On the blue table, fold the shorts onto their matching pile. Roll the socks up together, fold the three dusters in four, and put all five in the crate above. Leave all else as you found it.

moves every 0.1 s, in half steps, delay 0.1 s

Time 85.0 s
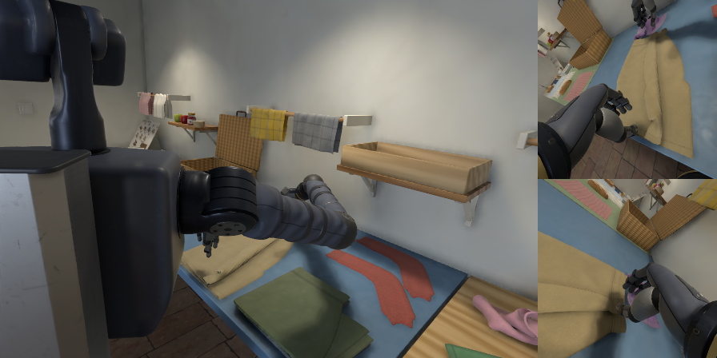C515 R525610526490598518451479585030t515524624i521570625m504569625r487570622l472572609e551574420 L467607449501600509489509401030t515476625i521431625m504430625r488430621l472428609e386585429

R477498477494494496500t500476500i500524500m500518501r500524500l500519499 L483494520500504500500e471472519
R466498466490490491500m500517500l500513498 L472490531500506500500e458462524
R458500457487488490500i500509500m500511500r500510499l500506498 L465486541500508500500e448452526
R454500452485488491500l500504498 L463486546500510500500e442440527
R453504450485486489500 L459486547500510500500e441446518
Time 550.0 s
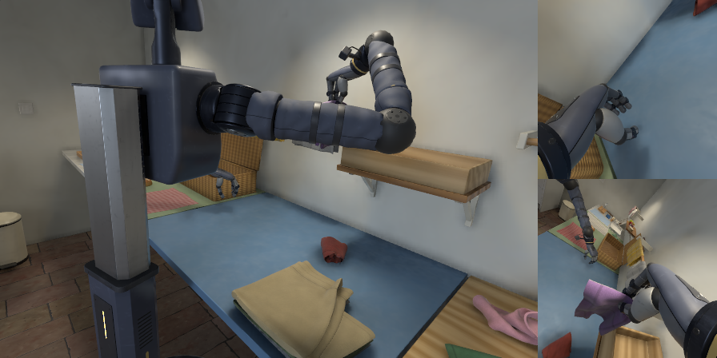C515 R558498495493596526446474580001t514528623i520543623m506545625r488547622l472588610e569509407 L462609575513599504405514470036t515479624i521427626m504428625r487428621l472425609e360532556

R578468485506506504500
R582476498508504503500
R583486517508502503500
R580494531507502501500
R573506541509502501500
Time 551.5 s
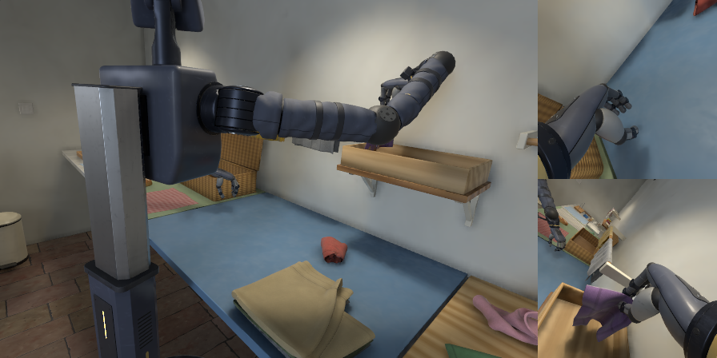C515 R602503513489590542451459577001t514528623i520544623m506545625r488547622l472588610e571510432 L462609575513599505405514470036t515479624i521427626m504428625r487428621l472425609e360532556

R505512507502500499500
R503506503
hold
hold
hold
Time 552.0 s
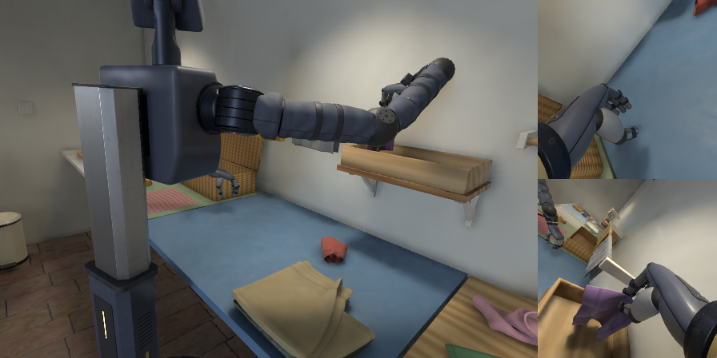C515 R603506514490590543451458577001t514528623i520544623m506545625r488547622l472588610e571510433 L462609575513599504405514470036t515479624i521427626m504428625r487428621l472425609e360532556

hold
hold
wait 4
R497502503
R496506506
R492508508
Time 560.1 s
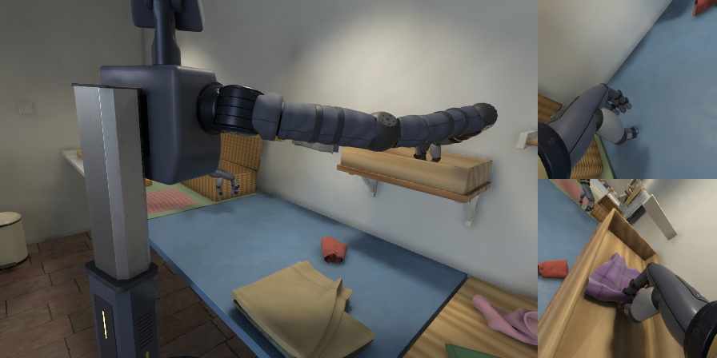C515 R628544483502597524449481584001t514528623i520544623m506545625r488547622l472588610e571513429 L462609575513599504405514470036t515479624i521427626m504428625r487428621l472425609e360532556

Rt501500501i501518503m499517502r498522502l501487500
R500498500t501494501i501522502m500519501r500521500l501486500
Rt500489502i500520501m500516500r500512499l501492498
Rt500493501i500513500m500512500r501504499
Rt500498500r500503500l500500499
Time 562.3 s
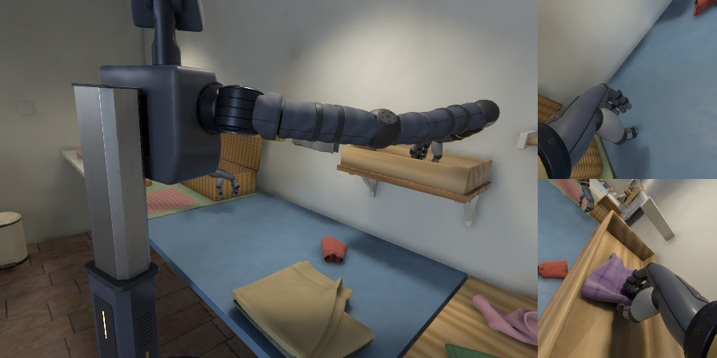C515 R629542483502597524449481584032t515524624i521571626m504570625r487571622l473573609e571511430 L462609575513599504405514470036t515479624i521427626m504428625r487428621l472425609e360532556

R500492496500502500500
R501482493500506500500
R500470489501512502500e500500463
R497462488501516502500
R492456490501518502500
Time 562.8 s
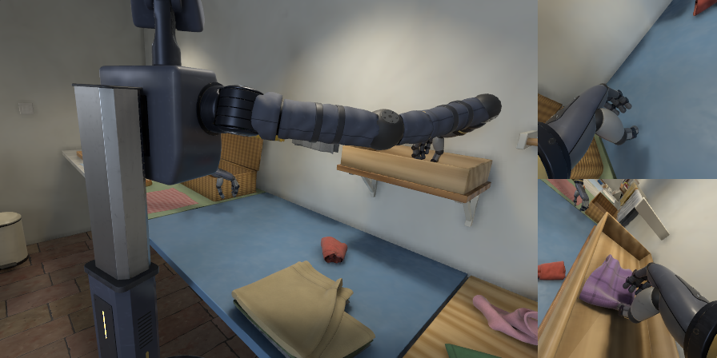C515 R629536481503597523456480587032t515524624i521571626m504570625r487571622l473573609e571511423 L462609575513599504405514470036t515479624i521427626m504428625r487428621l472425609e360532556

R488454496503518503500
R485456500504518505500
R483458501504516505500
R481458501503516503500
R483462501502514504500
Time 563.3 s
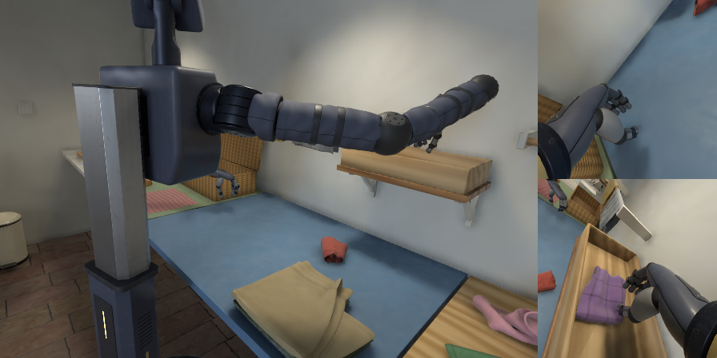C515 R625524481504597525471477593032t515524624i521571626m504570625r487571622l473573609e570512412 L462609575513599504405514470036t515479624i521427626m504428625r487428621l472425609e360532556

R487472501502510504500
R492482501503506501500
R496492502
hold
hold
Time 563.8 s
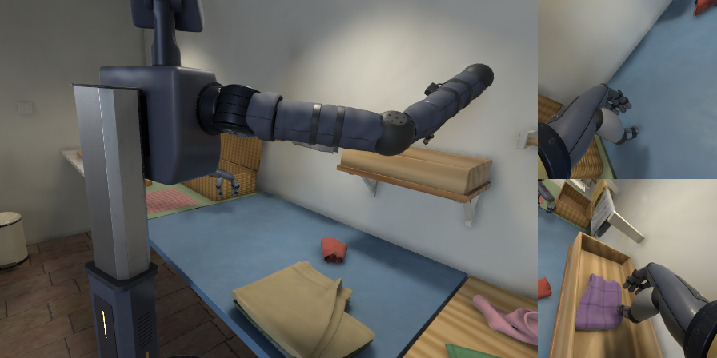C515 R623520481504596526477476594032t515524624i521571626m504570625r487571622l473573609e569511409 L462609575513599504405514470036t515479624i521427626m504428625r487428621l472425609e360532556

hold
R496496502500502500500t500493500i500506499m500507500r500507499l500507500 L502492499499500498500t500505500i500495500m500495500r500495500l500495500
R491492504500504500500 L506484498
R487490505501506502500 L508474499499498498500
R486486508499508503500i500502500 L510468498499498498500
R483484511499510503500 L514462496500498496500
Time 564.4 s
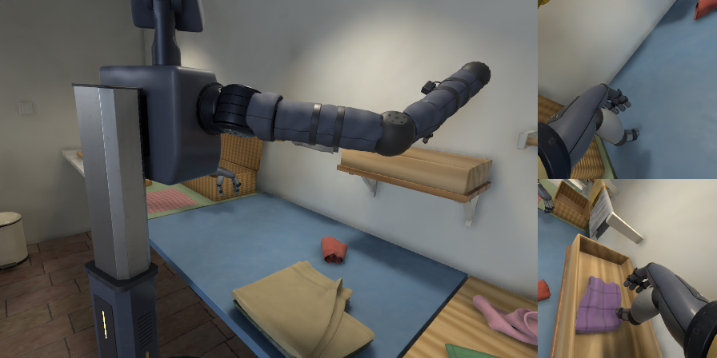C515 R621518482504596526480475595045t515517624i521577625m504577625r487577621l473580609e569511407 L463604575514599504406515469046t515483624i521423626m504423625r487423621l472420609e360530556

R479480513499510503500 L518454497500496496500
R476476515499512503500 L520444496498496496500
R472474516502514504500 L522436495498496494500
R467474520502516504500 L524432494498496494500e506478508
R465470521500518504500 L527426493500496494500e508476510
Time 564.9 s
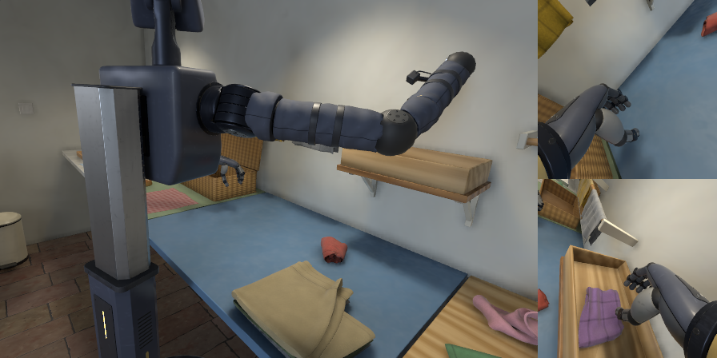C515 R614512486504597525492475597045t515517624i521577625m504577625r487578621l473580609e568510403 L469590574518598504408519466046t515484624i521422626m504423625r487423621l472420609e360526558

R464470524500518504500 L529422492500494494500
R463472526500518504500 L529424492498494494500
R462472529500518506500 L529424492498496494500
R462472529500518506500 L529424492498496494500
R463474531500518506500 L530422489498494494500
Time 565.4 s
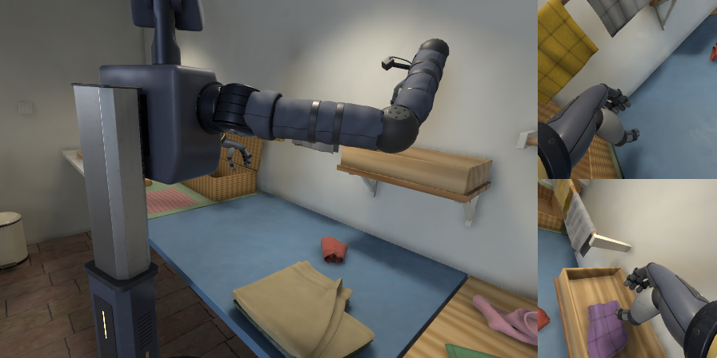C515 R604504493504597524511476596045t515517624i521577625m504577625r487578621l473580609e568509404 L477568572524597503411523462046t515484624i521422626m504423625r487423621l472420609e364521560

R461478531502518506500 L531422491498494496500
R462478533502518506500 L532424489497494497500e535472516
R460480534500518506500 L532424489497494497500e535466516
R459482537500518506500 L535424490497494499500
R461482536500518506500e507490532 L536424492496492500500
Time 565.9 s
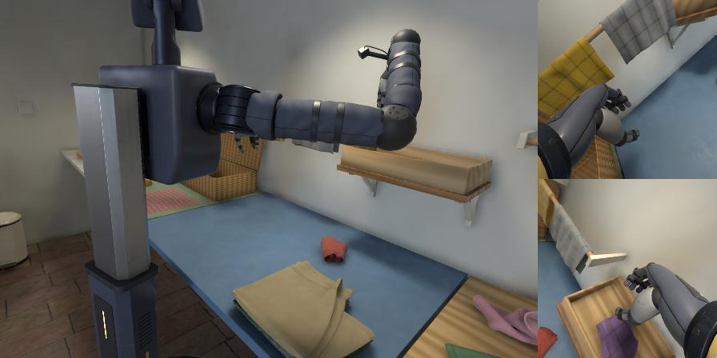C515 R593498502503597524529476593045t515517624i521577625m504577625r487578621l473580609e570508411 L486547569527596502414525456046t515484624i521422626m504423625r487423621l472420609e373514564

R462484538500518506500e506492534 L536426492495492498500
R460486539500518506500e506492541 L537426491497494497500
R458488539500518504500 L538426493497494499500
R460488539502516504500 L542428496497492499500
R461492540502516506500 L544428497497492497500
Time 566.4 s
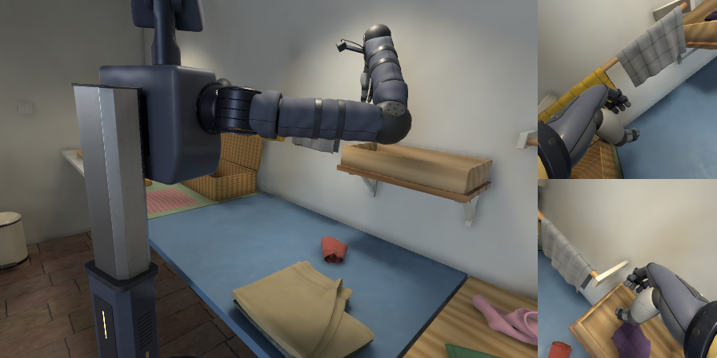C515 R582494513502597524546478586045t515517624i521577625m504577625r487578621l473580609e571506422 L496527567528596501417524449046t515484624i521422626m504423625r487423621l472420609e387505567

R462494540502516506500 L545430499497494497500
R464496539502514504500 L546432502497494499500
R467498540502514504500 L549434503497492499500
R468502542502516504500 L552436506497490499500e561456490
R469506541502516504500 L555440507496490500500e561454485
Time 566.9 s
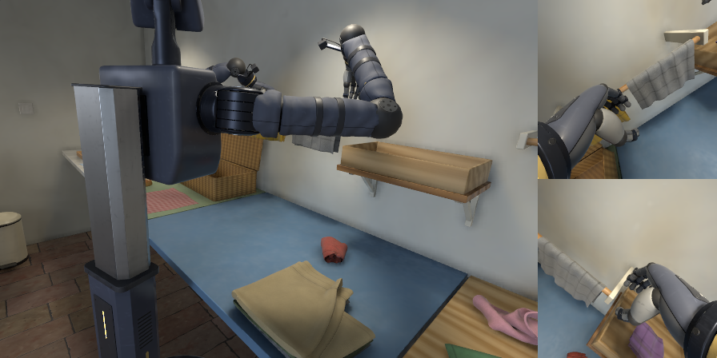C515 R572493524501597526559479578045t515517624i521577625m504577625r487578621l473580609e571505435 L510508567529596499422523442046t515484624i521422626m504423625r487423621l472420609e403494566

R474510541502514506500 L557450511496490500500
R478516542502514506500 L556462514497490499500
R484520539503512503500 L555478516497492499500
R488524538503508501500 L552494520497494499500
R492524532503506501500 L545510518
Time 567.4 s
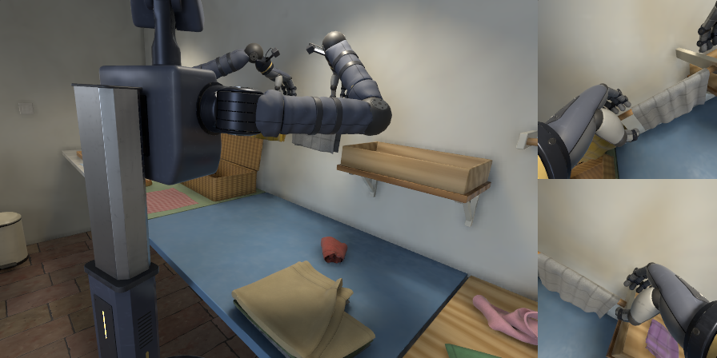C515 R566497535501596528569479569045t515517624i521577625m504577625r487578621l473580609e569506445 L525497571529596498427521435046t515484624i521422626m504423625r487423621l472420609e420487561

R494520526501506502500 L537518517
R496516521501504502500 L528518514
R497514519503504501500 L520516511
R498512512 L516512508
R499508507 L511510506
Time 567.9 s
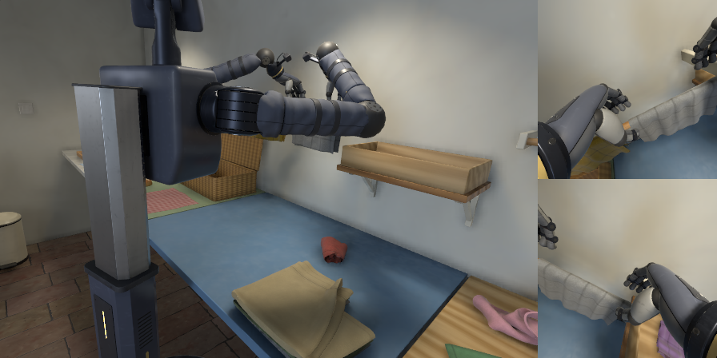C515 R565502542501596529573479566045t515517624i521577625m504577625r487578621l473580609e568508449 L534502575529596498427521435046t515484624i521422626m504423625r487423621l472420609e426490559

R500504504
L502502499
hold
hold
hold
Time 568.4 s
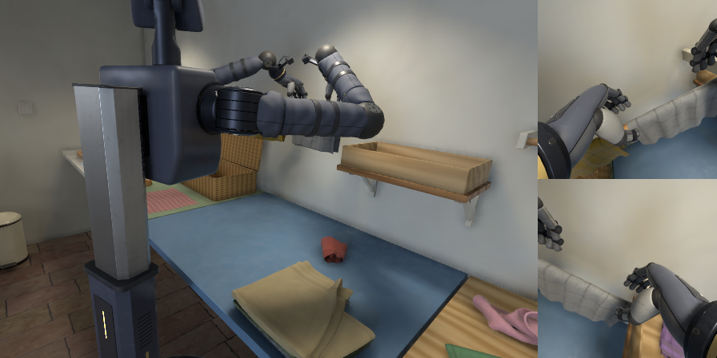C515 R565503543501596529573479566045t515517624i521577625m504577625r487578621l473580609e568508449 L535503575529596498427521435046t515484624i521422626m504423625r487423621l472420609e427490559

R501502497 L502502499
R504506498499502503500 L504506498
R504510498 L505510496499500503500
R502510499498500501500 L505510496
R504510498 L505510496498500501500
R504510498498500501500e504498488 L505510496498500501500
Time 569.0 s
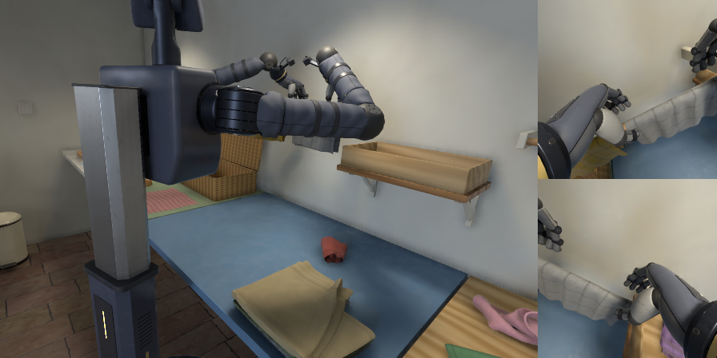C515 R566505542500596528573481565045t515517624i521577625m504577625r487578621l473580609e568509448 L536505575528596497427520434046t515484624i521422626m504423625r487423621l472420609e428491558

R503510497499500503500e502500490 L505508496
R503510497e501504493 L503508497
R502510499 L504510498498500501500
R502510499498500501500 L504510498
R502510499 L504512498
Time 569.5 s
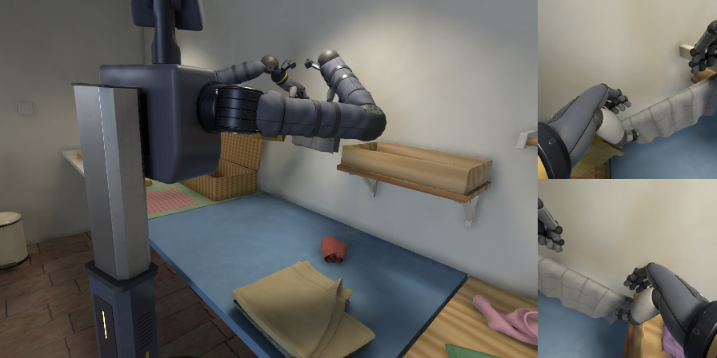C515 R567508542499596528573482565045t515517624i521577625m504577625r487578621l473580609e568510447 L537508574528596496427518434046t515484624i521422626m504423625r487423621l472420609e429492558

R502510499 L502512499501500502500
R502510499 L502510499
R502510499 L500510500
R502510499 L500512500
R500510500 L500510500
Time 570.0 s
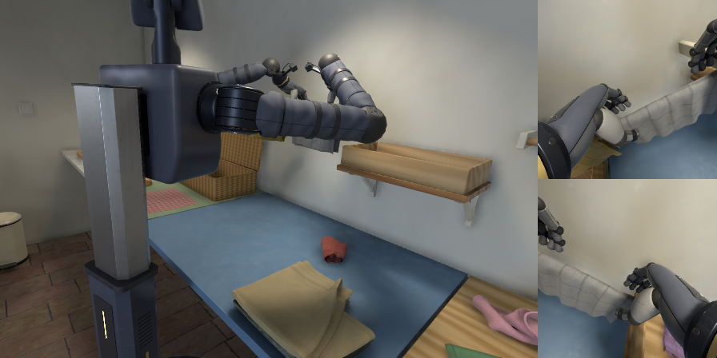C515 R567511542499596527573483566045t515517624i521577625m504577625r487578621l473580609e568511445 L538511574527596496427518434046t515484624i521422626m504423625r487423621l472420609e430493558

R500512500 L500510500
R502512499l499500500 L502510499
L502506499
hold
Rl497499501
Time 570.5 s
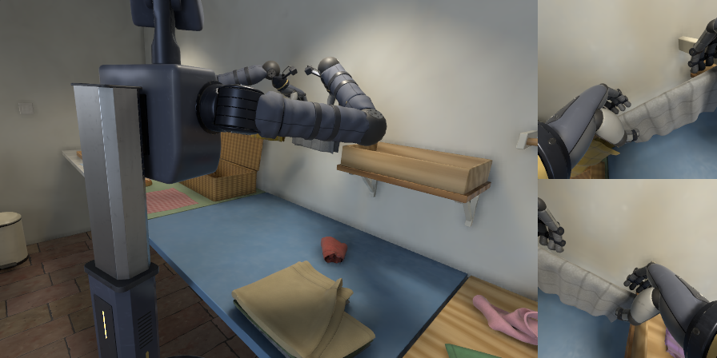C515 R567513542499596527573482566045t515517624i521577625m504577625r487578621l474580609e568512445 L538513574527596496427518434046t515484624i521422626m504423625r487423621l472420609e430495558

hold
Rt500503500i500497500m500497500r500497500l497496500 Lt500496500i500504500m500503500r500503500l500504500
R500502500499500503500t500505500i500496500m500495500r500495500l498496500 L502500499498500501500t500494500i500506500m500505500r500505500l500506500
Ri500496500l499496500 L501500497i500506500m500505500
R498502501499500503500t500504500i500496500m500495500r500496500l499494500 L500500496499500503500t500496500i500506500m500505500r500505500l500506500
R496500502498500505500t500503500i500496500m500495500r500496500 L499500498497500503500t500496500i500506500m500505500r500505500l500506500
R494500502t500503500i500496500m500495500r500496500l498495500 L499500498i500506500m500505500l500506500
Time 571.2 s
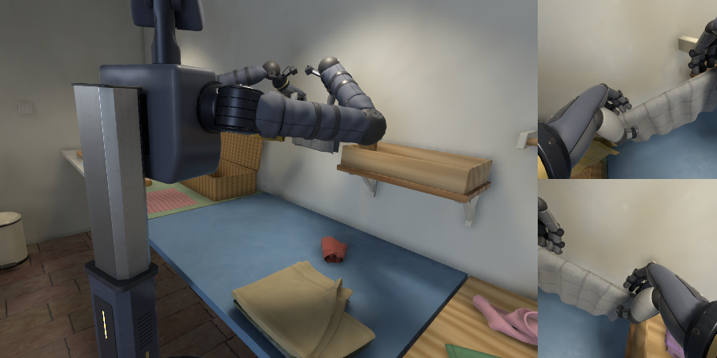C515 R567513542498597525573484566035t515522624i521572625m504571625r487572621l474575609e568512446 L538513573526597495427516434033t515478624i521430626m504429625r487429621l472427609e430494558

R496500502499502503500t500503500i500496500m500495500r500496500l498495500 L499500498499500503500t500496500i500506500m500505500r500505500l501505500
Rt500504500i500496500m500495500r500496500l499495500 Lt500496500i500507499m500505500r500504500l501505500
Ri500496500m500495500r500496500l499495500 Lt500496500i500508499m500506500r500504500l500505500
Rt500504500i500496500m500495500r500496500l499495500 L498498496t500496500i500508499m500506499r500505500l500505500
Rt500504500i500496500m500494499r500496500l499495500 Lt500496500i500503499m500507499r500505500l500505500
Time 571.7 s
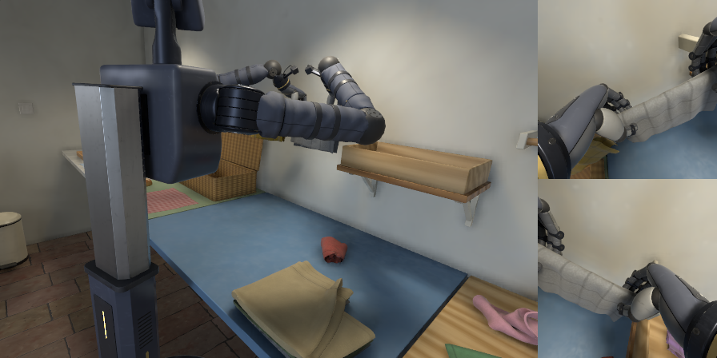C515 R567514543496597524574486566024t515526624i521566625m504565626r487566621l474568609e568512447 L538513574524597494426514434022t515472624i521435626m504435626r487434622l472436609e431494557

Rt500504500i500495500m500494499r500496500l499495500 Lt500496500m500507499r500505500l500505500
Rt500504500i500495500m500493499r501495500l499495500 Lt500496500m500507499r501506500l501500500
Rt500504500i500495500r501495500l498495500 Lt500496500m500502499r501506499l500499500
Rt500504500i500494500m500493499r500495500l498496500 Lt500495500i500501500r501507499
Rt500505500i500493500m500498499r500494500l498495500 Lt500494500r500503499
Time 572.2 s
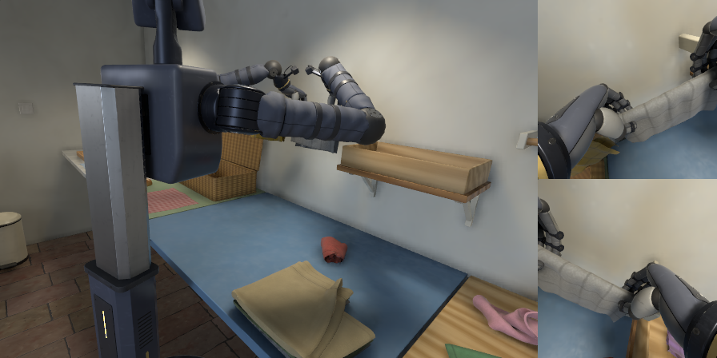C515 R567514543496597524574486566017t515530625i521563626m504562627r488562622l474562609e568511447 L539513574524597494426514434017t515469625i521436626m504437627r487438623l473438609e431494557

Rt500506500i500491499r500493499l498500500 Lt500493500
Rt500505499i500494498m500495498r501495499l498499500 Lt500496499m500503499r500504498
Rt500510497i500491497m500492498r501495498 Lt500492497i500505499m500505498l500501500
Rt501515495i499488496m500490497r501494498 Lt501487496i499508498m500507498
Ri499487496 Lt501484495i499510497m501508497r501505498
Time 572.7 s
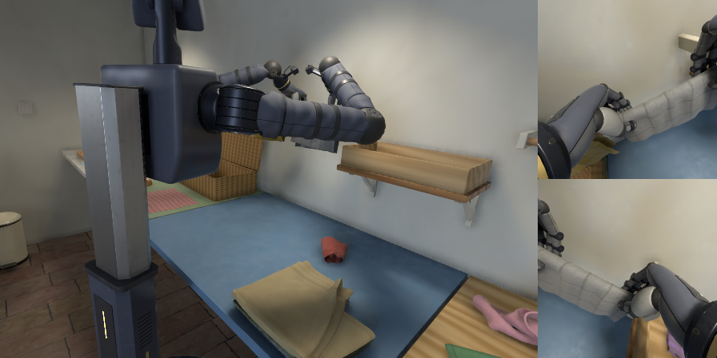C515 R567513543496597525574486566016t515531625i521562627m504561627r487561623l475561609e568511447 L538514574524597493426514434017t515467625i521436626m504436626r487437623l472438609e431494557

hold
Rt501515496 Ll500501500
Li500509498
hold
Ll500502500
hold
hold
Ll500502499
hold
hold
Ll500501500
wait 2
R493498494 L495494493
R494496496 L496492495
R496494495 L498492496
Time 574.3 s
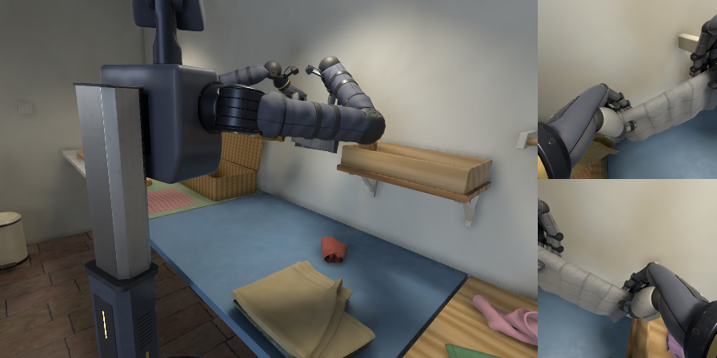C515 R567513544496597524574486566015t515531625i521561627m503561627r487561623l474560609e568511447 L539514574524597493426514434016t515467625i521436626m504437627r487437623l472438609e431494557

R497494497 L498490496
R497492497 L499488498r500504499
R497490497
R498490496 L499488498l500501500
R498488496 L498486496
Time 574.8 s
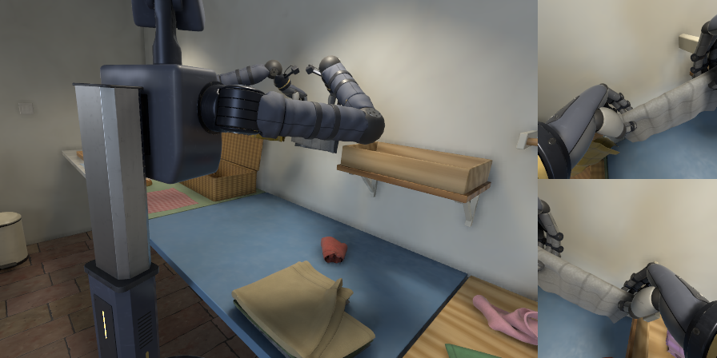C515 R567513544496597524574487566015t515530625i521560627m503560627r487560623l474560609e568511448 L539513574524597493426513434016t515469626i521438626m504438626r487438623l472439609e431494557

R497488497 L497486497m500506498r501504499l500501500
R497488497 L497486497
R496486495 L497486497l500501500
R496486495 L497486497
R496486495 Ll500501500
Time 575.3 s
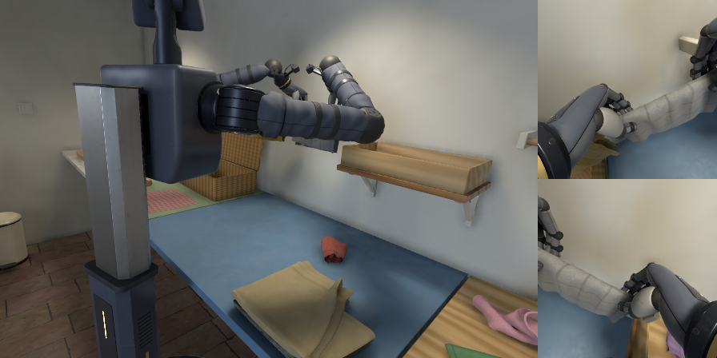C515 R568513544496597524574486566016t514528626i521559626m503560627r487560623l473560609e568511448 L539511574524597494426514434016t514470626i521440625m504439626r488439623l472440609e432493557

R496486495 L497494497
R497486497 Lt501486496i500501499m500503498
R497490497t502519495 L498504501i500499500m500502499l500501500
R497498499 L499506503
R501506502t500508497i500497499 Lt500495499i500501500m500501500
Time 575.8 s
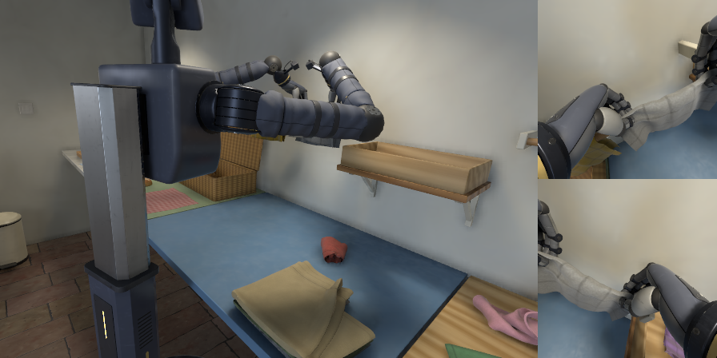C515 R567509543496597526574485566001t516539623i521553624m504557626r488557622l472560609e568510448 L539509574525597494426515434001t516458623i521442624m504442625r488442622l473442609e432492556

Rt500507498r500498499 L501504502t500494498i500502499r500501499l500501500
R500506500i500496499 Li500503499m500502499
L501502502t500493498
R500504500t501508497i500495498 Ll500501500
Rm501495499 L501500502
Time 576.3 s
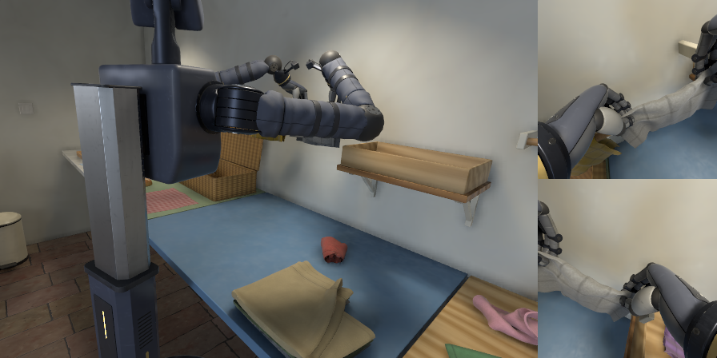C515 R567509543496597525574486566000t516539624i521553625m504555625r488555621l472560609e568510449 L539509574524597494426514434000t516457623i521442624m504442624r488443621l473443609e432492556

R500502500
R498500501t500507498i499495499m500496499 L501498502l500501500
R498500501t500508497
L500498500m500502500
R499498498t501507498 L497496499l500501500
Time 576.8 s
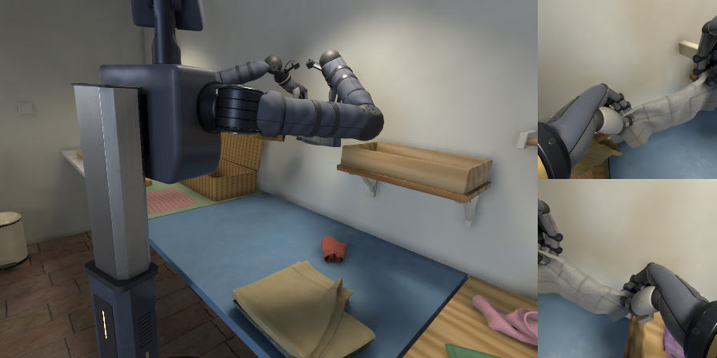C515 R567509544496597525574486566000t515539623i521553625m504554626r488555621l472560609e568509449 L539509574524597494426514434000t516456623i521442624m504442625r488443621l473444609e432492556

R499496498t501504499i500497499r500501500 L499494498i500504499
R500496500t500502499m500498499 L500494500m500503499
R500494500t500503499 L500494500
R500492500 L499492498
Lt501493498i499505499
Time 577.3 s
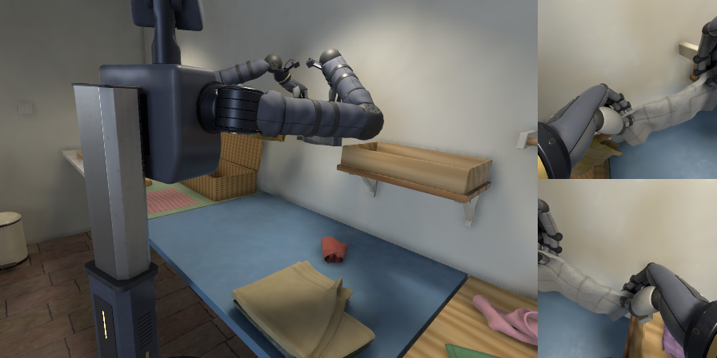C515 R567507544496597525574486566000t515538624i521553625m504553625r488556621l472560609e567509449 L539507574524597494426514434000t516457623i521442625m504443625r488443621l473445609e433491556

Rr500501500
L500500500l500501500
Lm500503499
Lt501492497i500506498
hold
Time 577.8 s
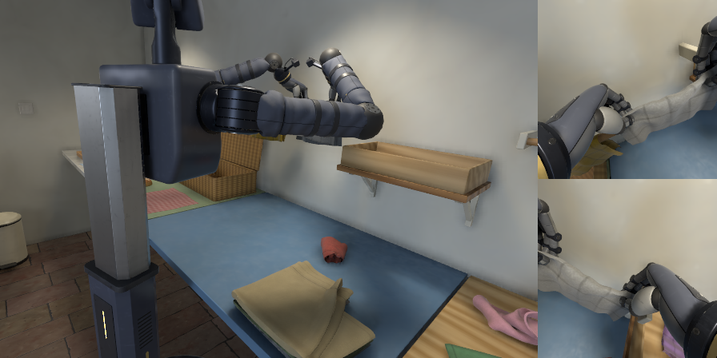C515 R567507544496597525574486566000t515538624i521553625m504553625r488557621l472560609e567508450 L539507574524597494426514434000t515457623i521442625m504444625r488443621l473446609e433491556

Rr500501500 Lm500503499l500501500
hold
hold
hold
hold
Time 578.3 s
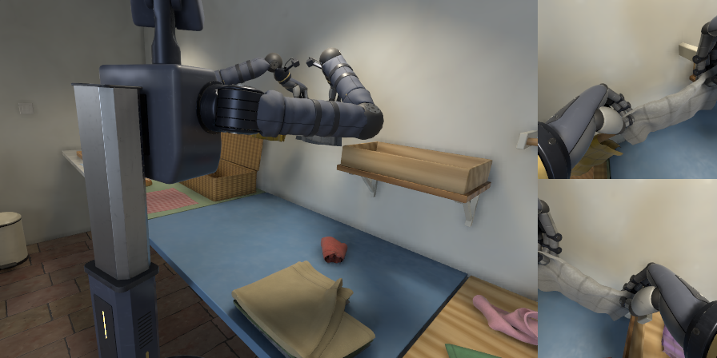C515 R567507544496597525574486566000t515538624i521553625m504553625r488558621l472560609e567508450 L539507574524597494426514434000t515457623i521442625m504444625r488443621l473446609e433491556

hold
hold
hold
hold
R497492499t501505499i500496499m501498500 L498492501t501490496i499507498m500504499e493490499
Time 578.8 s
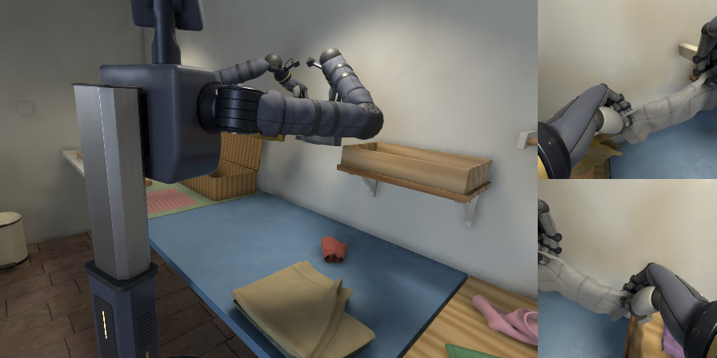C515 R567507544496597525574486566000t515538624i521553625m504553625r488558621l472560609e567508450 L539507574524597494426514434000t515457623i521442625m504444625r488443621l473446609e433491556

R497486499502500499500t501508498i500495498m501497499 L497486499501500497500t502483492i499511496m501506497r500501500
R497478499503500497500 L497478499503500497500t502481492
R497472497504500494500t501509497i499494498 L497472499503500497500t502481491l500501500
R497464497504500494500 L497464499504500494500i500512496r500501500
R497460497505500496500 L497460497504500494500m500506498
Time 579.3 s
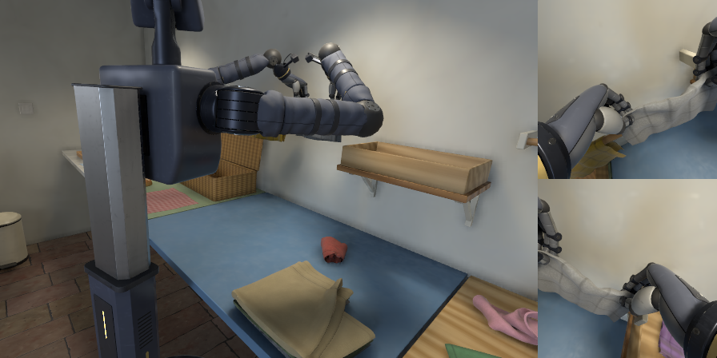C515 R567501543499596527573482565000t515539624i521553626m504552625r488558621l472560609e567506450 L539500574528596496427518434000t515456623i521442625m505444625r488444621l473447609e431487556

R496452495507500495500 L496454495506500493500
R493448494506500493500m500497499e499474503 L493448494508500492500r500501500l500499500
R486442493507500491500e498466501 L486440493510500492500
R476440490509500490500e497472503 L476440490509500490500
R460448482509500490500 L460448482509500490500r500501500l500501500
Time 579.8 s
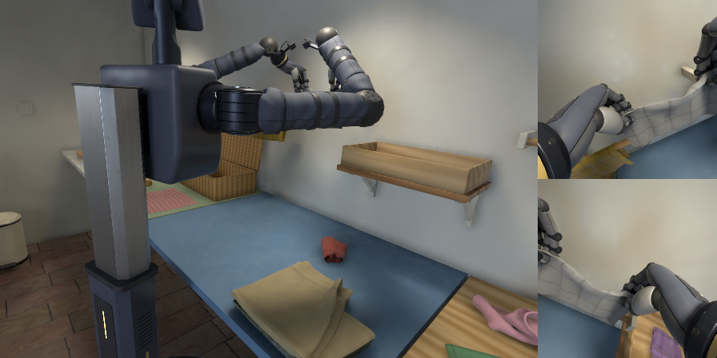C515 R564486542506594534572472564000t515539624i521553626m504552625r488558621l472560609e567499452 L536486572535594503429528436000t515456623i522442626m504444625r488445621l473446609e428482556

R445460478509500490500 L445460478509500490500
R435482475509500490500 L433484476507500491500e431498527
R432502477506500493500 L430504477506500493500r500501500
R437526483 L437528483502500499500l499499500
R447546492497500503500t501512496i500492497 L449546491495500504500
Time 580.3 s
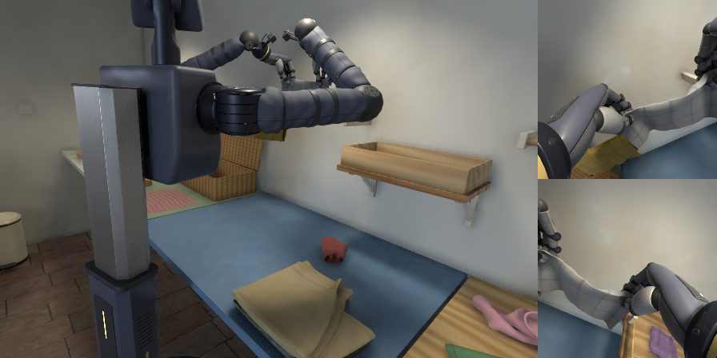C515 R548483536513591540570463562000t515539624i521553626m504552625r488558621l472560609e566498453 L519483567541591509431538438000t516456623i522442626m504444625r488446621l473447609e410483562

R461560499494500507500t501509497i500493498 L462560498493500505500r500501500
R471566503 L471568503496502506500
R476570506495498504500 L477572503496502506500
R480572504495498504500t501510497e502530495 L480572504495500504500r500501500e473532509
R484572504495500504500 L484572504495500504500e479530507
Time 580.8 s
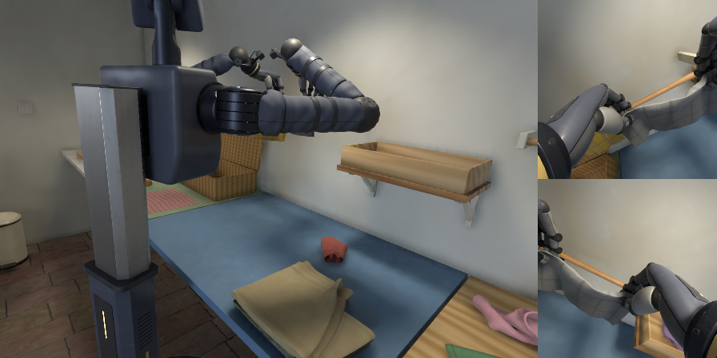C515 R539501536509593536571469563000t515539624i521552626m504552625r488558621l472560609e566506453 L511501567538593505430532437000t516456623i522442626m504444625r488447621l472446609e401493566

R486572504495500504500 L487572505496500506500e481534506
R489574505497500503500m500497499 L489574505r500501500e483538505
R492574506497500503500 L493576505497500503500e486536504
R493574505497500503500 L495574504495500504500e488534503
R495572504498500505500 L495572504r500501500e490534502
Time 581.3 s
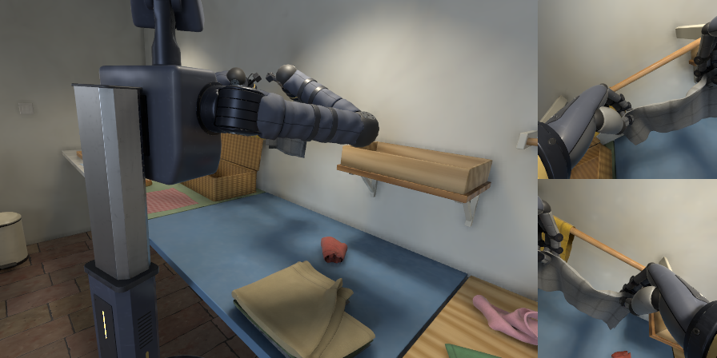C515 R536522538506594533572473564000t515539624i521553626m504552625r488558621l472560609e566516451 L508522568534594502429527435000t515456623i522442626m504444625r488449621l472446609e396502567

R496574502497500503500 L496574502497500503500
R497574503497500503500 L497576503497500503500
R498574505497500503500 L500574504497500503500r500501500
R500574504497500503500 L500574504497500503500
R502574504497500503500e499528481 L502574504497500503500
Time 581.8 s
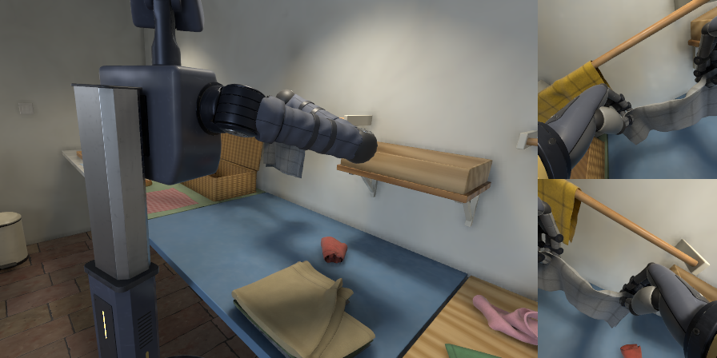C515 R535543539502595530573478565000t515539624i521553626m504552625r488558621l472560609e565527447 L507543569531595499428523435000t515456623i522442626m504444625r488450621l472446609e395513567

R503574503497500503500e497526482 L502574504497500503500r500501500
R503574503e495530483 L503572503
R503574503e494530485 L504574505
R504570505 L504572505
R504566505 L504568505r500499500e506530493
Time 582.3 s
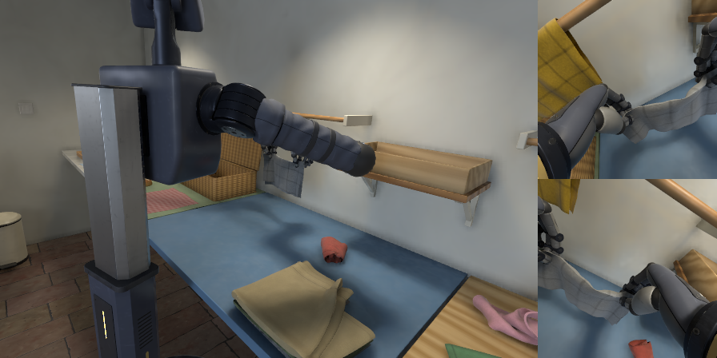C515 R536563540501596529573480565000t515539624i521553626m504552625r488558621l472560609e564534443 L508563570529596498427521435000t515456623i522442626m504444625r488451621l472446609e395523565

R503562503 L505562502e506526493
R503556503 L505556502e503528492
R503550503 L503550503r500501500e503526492
R503546503 L503544503
R503540503 L503540503
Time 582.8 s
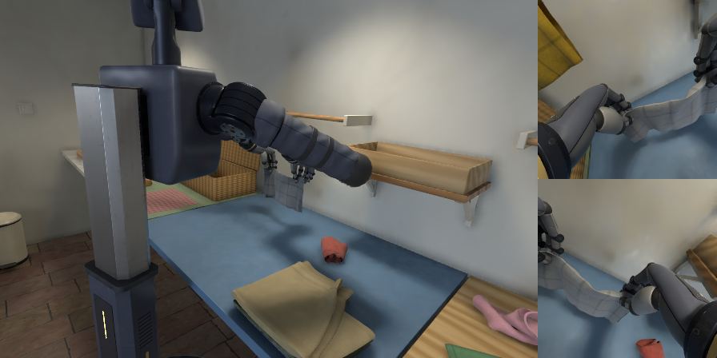C515 R537578541501596529573480565000t515539624i521553626m504552625r488558621l472560609e562540441 L510578571529596498427521435000t515456623i522442626m504444625r488451621l472446609e397530563

R503534503 L503536503r500499500
R503528501 L503530501
R503524501 L503524501r500499500
R501518502 L501518502r500501500
R501514502 L501514502
